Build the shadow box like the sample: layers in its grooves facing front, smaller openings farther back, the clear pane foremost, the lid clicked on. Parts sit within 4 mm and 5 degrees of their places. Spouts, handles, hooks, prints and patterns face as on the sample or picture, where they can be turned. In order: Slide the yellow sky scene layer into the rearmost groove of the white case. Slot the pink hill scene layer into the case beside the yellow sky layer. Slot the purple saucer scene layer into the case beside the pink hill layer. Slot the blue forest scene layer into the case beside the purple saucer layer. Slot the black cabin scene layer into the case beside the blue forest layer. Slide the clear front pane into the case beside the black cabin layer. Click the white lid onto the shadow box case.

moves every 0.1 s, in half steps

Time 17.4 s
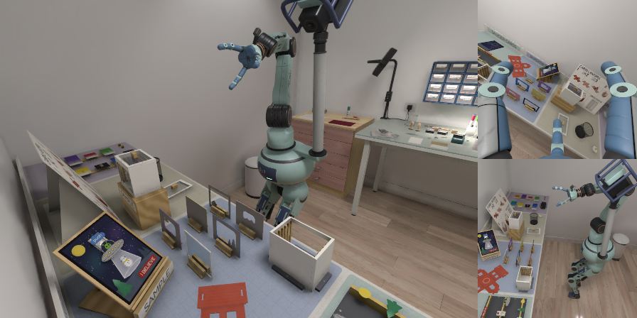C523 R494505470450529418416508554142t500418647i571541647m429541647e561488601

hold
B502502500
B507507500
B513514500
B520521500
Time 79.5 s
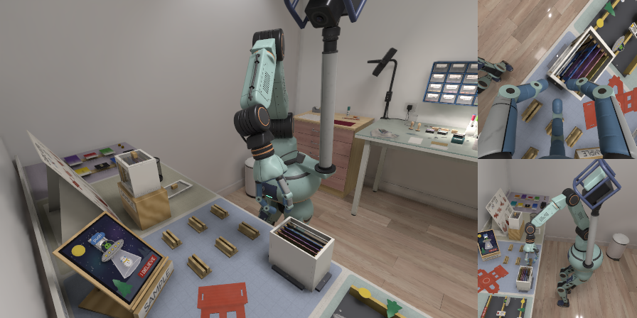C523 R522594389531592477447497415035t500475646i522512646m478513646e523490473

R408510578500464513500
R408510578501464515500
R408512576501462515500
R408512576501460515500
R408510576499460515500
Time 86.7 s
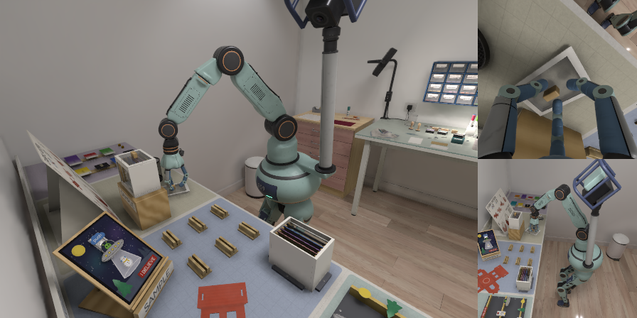C523 R424623471497600497571500430035t500474647i522512646m478513646e486500492

R492500490502534495500
R493500492502536495500
R494500496503534497500
R497500499503530497500
R500500500501520497500
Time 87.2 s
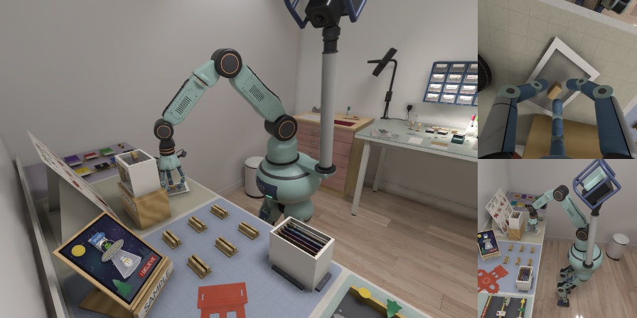C523 R423623470501600500546500411035t500474647i522512646m478513646e484502490

R500500500500512500500
hold
hold
hold
R499500498501508497500t500503499i497499499m502498499
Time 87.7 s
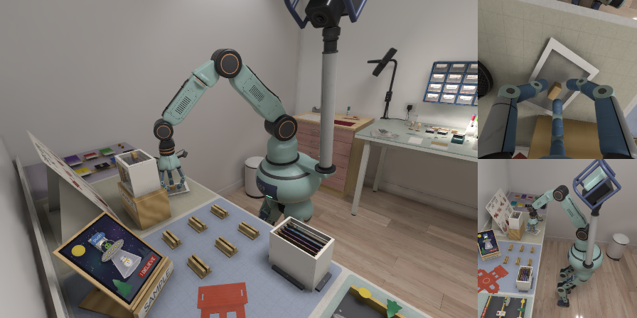C523 R423623470501600500541500409035t500474647i522512646m478513646e484502490

R497502497501514497500t500506498i493496498m506496498
R497502499499510498500t500505500i497498500m503498500
Ri498499501m502499501
R500500500t500503501i498499501m502499501
Rt500504501i497498501m503498501
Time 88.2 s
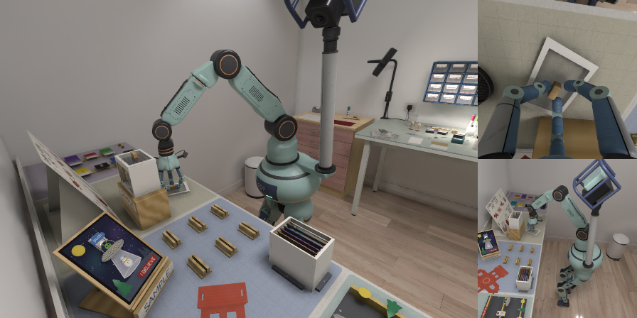C523 R422623469502600500535499406025t500480646i518510646m482510646e484503490

Rt500505500i496498500m504498500
Rt500500499i496498500m500501500
Rt500502499i499499499m501499499
Rt500506497i495496497m506495497
Rt500511496i491494495m511493495
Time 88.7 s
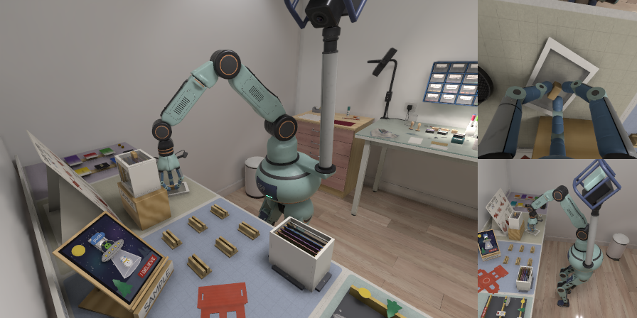C523 R422623469502600500535499406019t500483647i514509646m485509646e484503490

Rm509494496
Ri493493496m505495497
Rm501495498
Ri495492496
hold
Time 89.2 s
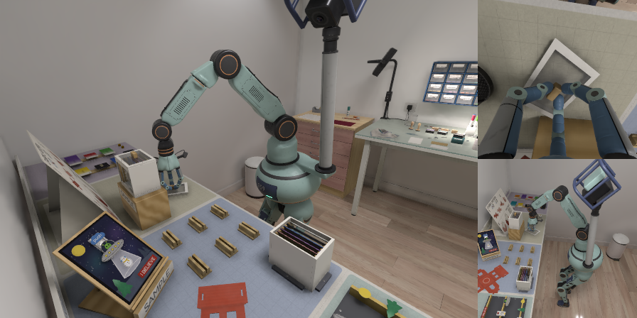C523 R422623469502600500535499406014t500484646i512509646m489508644e484503490

hold
R500494500i496491496m501495499
R500488500
R500488500
R500488500
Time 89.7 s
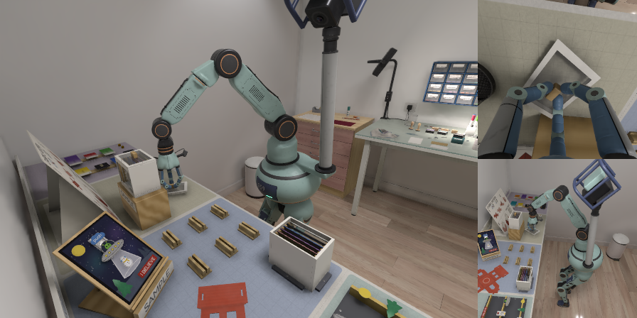C523 R422621469502600500535499406012t500485646i511505644m488508645e484502490

Rt500508496i497496498m503495497
R500496500i498499500m506494497
R500498500t500507496i497499499m508493495
Rt500508496i496498498m509491494
Rt500509496i495497497m511490493
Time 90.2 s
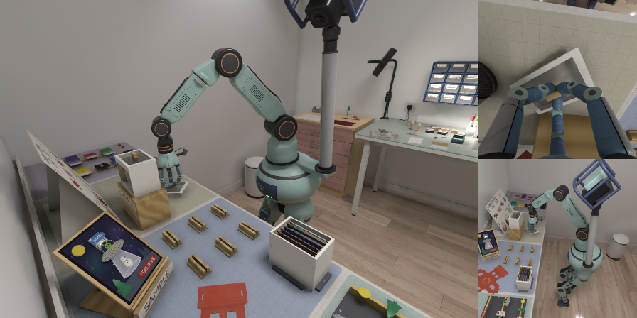C523 R422620469502600500535499406010t500487645i510503644m487508645e485502490

Ri495498498
R500496500
R503484501i495499498m510490493
R505466502501502502500
R513442500501504502500
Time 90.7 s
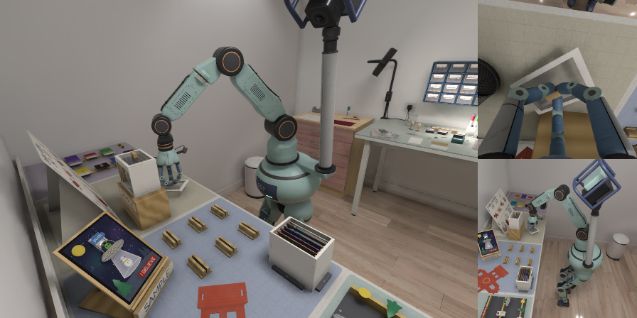C523 R423616469502600500534500406010t500487646i510503644m487508645e487500491

R523422492500506500500
R541412478500510500500i495500498m510489493
R557416462501512502500
R570434446501512502500
R579454433500512500500
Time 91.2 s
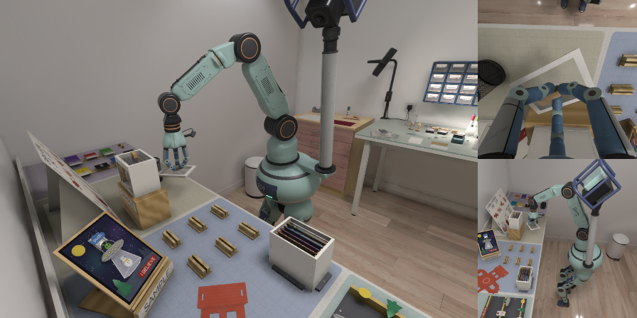C523 R435595462500600500526500403010t500487646i509504644m487508645e504489493

R580474426500512500500
R583486421500514500500
R584492418498514501500
R583496421498514501500
R583498421498514501500t500509495i496500499m510488493
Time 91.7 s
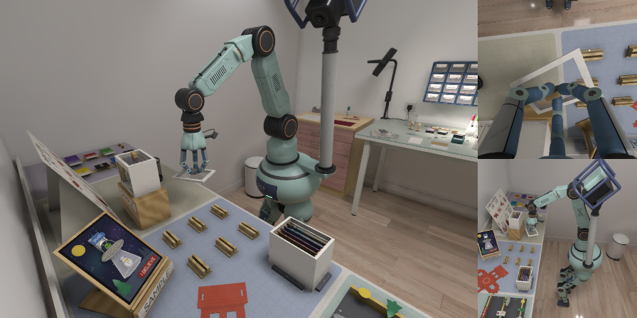C523 R457591441498600501513501401010t500487646i509504644m487508645e515485491

R584498418498516501500
R584496418498516501500
R582496419500514500500
R584496418501514502500
R584498418498516501500
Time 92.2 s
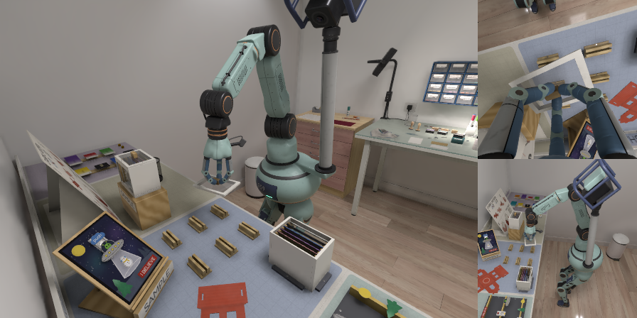C523 R480590419496600502499502400010t500487645i508505644m486507645e520486484

R582496419498514501500t499510495i498499499m511489492
R583496421498514501500
R585496420498514501500
R582496419498514501500
R580496420500514500500
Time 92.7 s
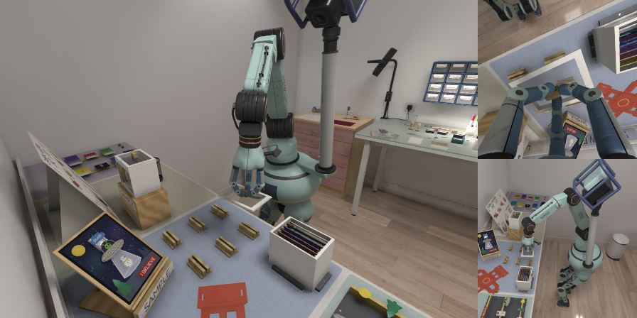C523 R503589397494600502485501401010t500487645i509505644m486507645e524489473

R583498421500512500500
R583498421498512501500
R580498424498512501500t499509495i499499499
R568500434498510501500
R557504445498506501500
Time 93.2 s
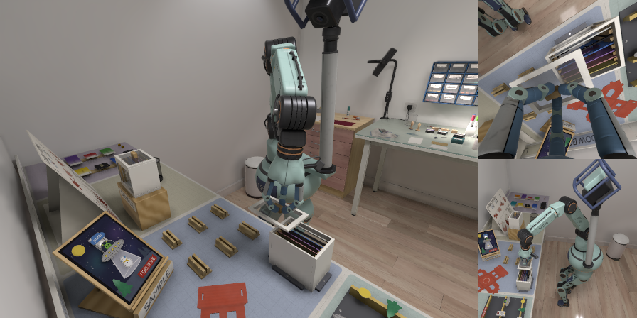C523 R524588376493600502474500403010t500486645i509505644m487507645e531498457

R545506457500504500500
R530510471500504500500
R516510484t499510495i500499500m512489492
R506506494
Rt499510496
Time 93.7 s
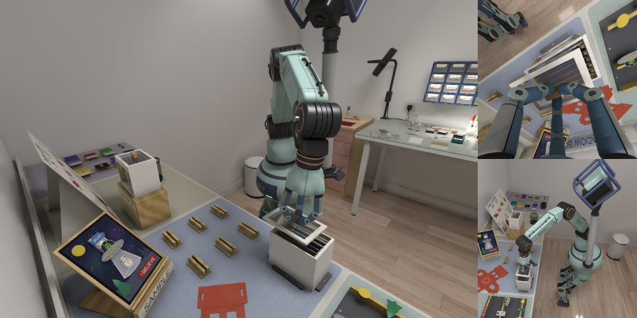C523 R531591369492600503471500404010t500486645i510505644m487507645e535503451

Rt499510496
Rt499510496
Rt499510495
hold
hold
Rt499509495i499500500
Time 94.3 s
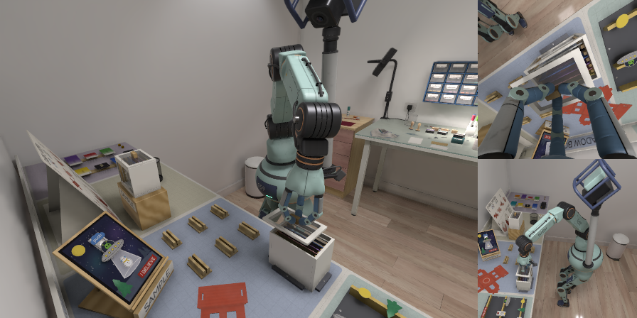C523 R531591369492600502472500404010t500487646i510505645m487507645e535503451

hold
hold
R512504492502498499500t499510495
R522508484505498496500
R521512482505498496500t499509495
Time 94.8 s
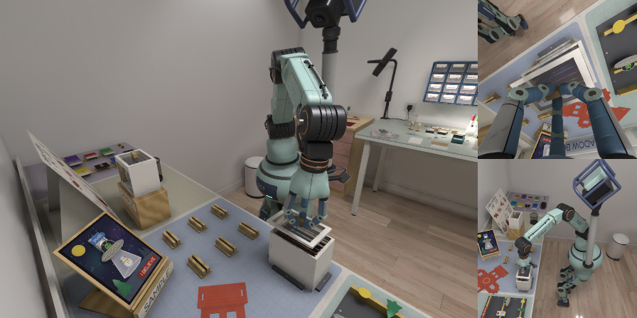C523 R534592367494600505473503404010t500487646i510505645m487507645e535505449

R514514487505498496500
R507514496
R502516499502498499500t499510495
R500514500
R500512500t499509495
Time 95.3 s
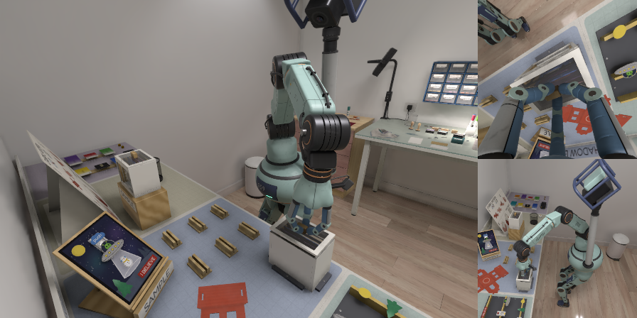C523 R536596366495600507474505404010t500487645i510505645m487507645e536508445

R500512500t499509495
R500510500t499509495
Rt499509495
Rt499509496
hold
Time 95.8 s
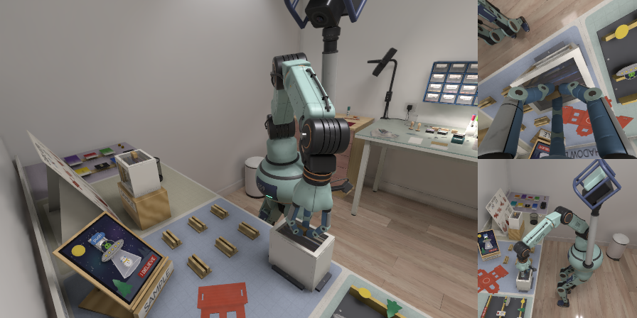C523 R536597366495600507474505404010t500486645i510505645m487507645e536509445

hold
R500508500t499510495
R500514500
R500518500t499509495m511489492
R500520500t499509496i499499499
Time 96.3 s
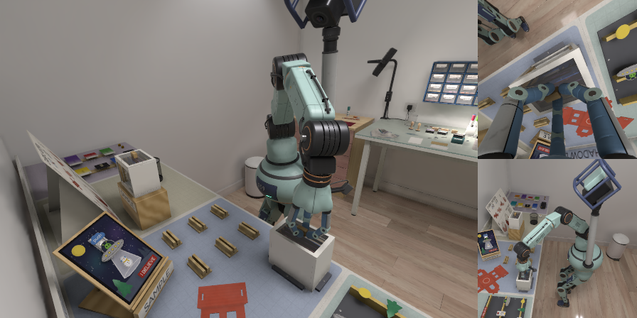C523 R536599366495600506474505404010t500486645i510505644m488507644e536509444

R500520500
R500524500
Ri492496495m510494495
R499526498
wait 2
R499514498
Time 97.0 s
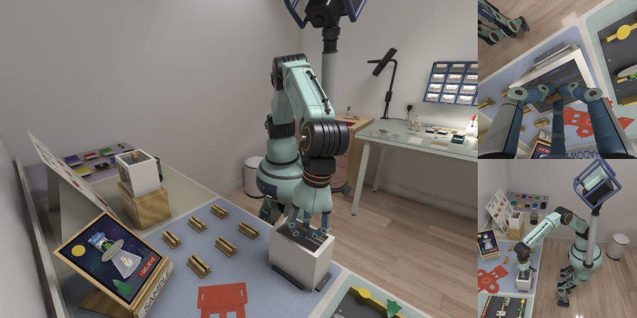C523 R536599366495600507474505404009t500488644i509505643m488509644e536510444

R499504498
R499498498
R499494498
R497494499
hold
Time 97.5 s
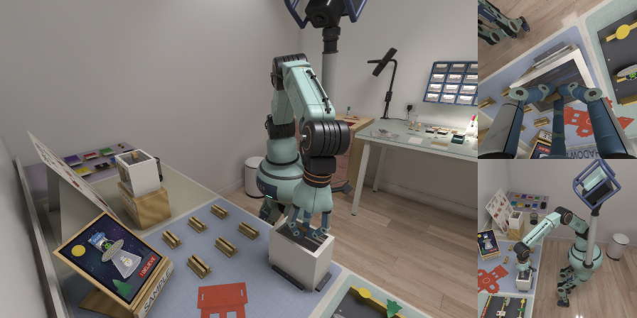C523 R536598366495600507474505404009t500487645i508505643m488509645e536509444

R500496500
Ri494496497m509491494
hold
hold
R500502500t500504498i497498498m505495497
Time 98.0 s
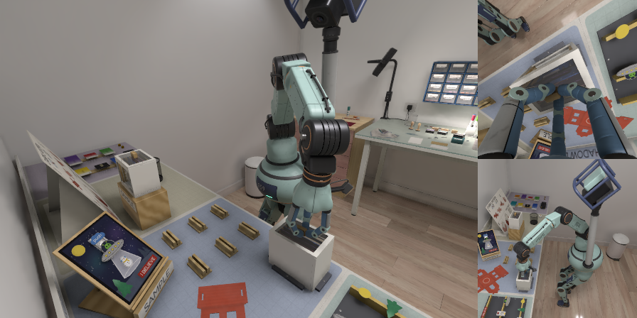C523 R536598366495600507474505404009t500487645i508505643m488509645e536509445

R500506500t500501500i500501500m501500500
Rt500498500i502501500m498501500
Rt500496500i504502500m496502500
R498500501t500490500i510505501m491504500
R498494501t500496501i504503502m496501501
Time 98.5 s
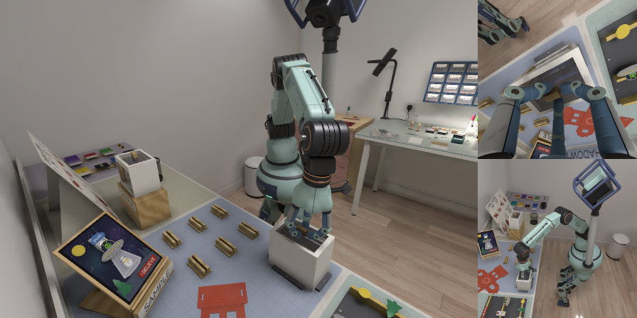C523 R536598366495600507474505404023t500479646i514508644m483512645e536509444

R500478500t500488500i512507502m490504501
R501462502497500499500t500491500i510506502
R501442510485500501500t500493500i509505501m494502501
R501430521475500500500
R503428533469500502500m498500500
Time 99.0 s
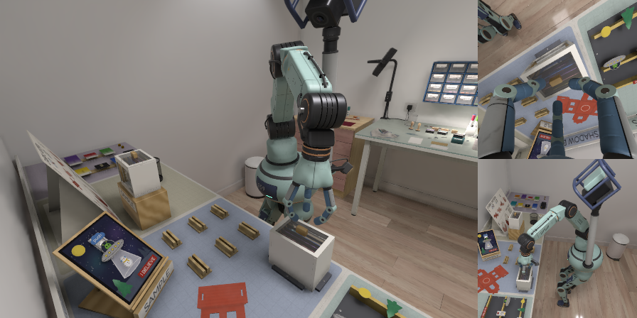C523 R536584368495600494474493404043t500470646i525515646m475515647e536500454

R503438539471500501500m499500500
R503456533477500501500
R500474523487500500500
R500486513496500499500
hold
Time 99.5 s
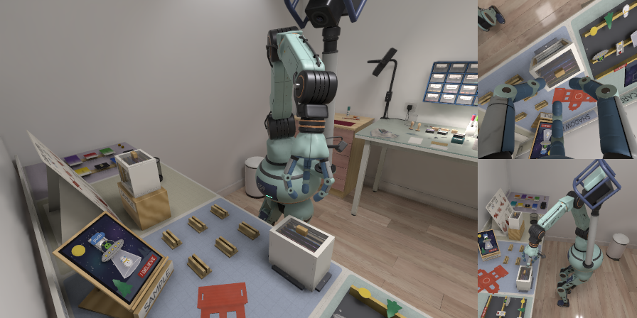C523 R536575375494598479474478406044t500470646i526515646m474515646e535489471

R500500500500500500500
hold
hold
hold
hold
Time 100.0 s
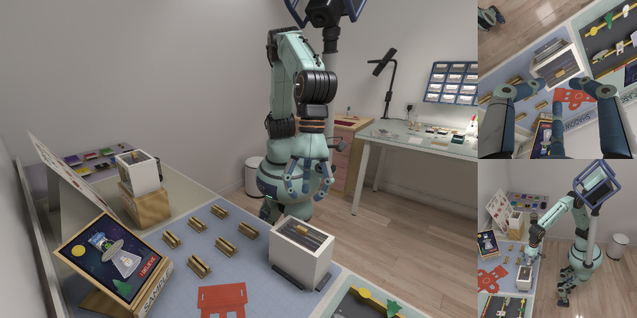C523 R536575375494598479474478406044t500470646i526515646m474515646e535489471

hold
hold
hold
hold
hold
